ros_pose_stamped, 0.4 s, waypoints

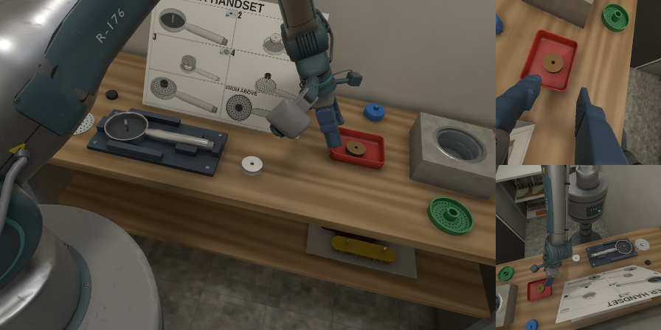R 460 -483 83, -18 -44 -88, -97 25 7, 60. Base. Camera -133 -234 642, 67 -7 -74, -1 -100 9
pose: {position: {x: 0.4600, y: -0.4831, z: 0.0828}, orientation: {x: 0.602, y: -0.761, z: 0.120, w: 0.212}}
gripper: {position: 0.0604}
base: {forward: 0.0000, left: 0.0000, turn_left: 0.000}

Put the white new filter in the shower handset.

pose: {position: {x: 0.4178, y: -0.3340, z: 0.0643}, orientation: {x: 0.601, y: -0.762, z: 0.115, w: 0.212}}
base: {forward: 0.0002, left: -0.0003, turn_left: 0.000}
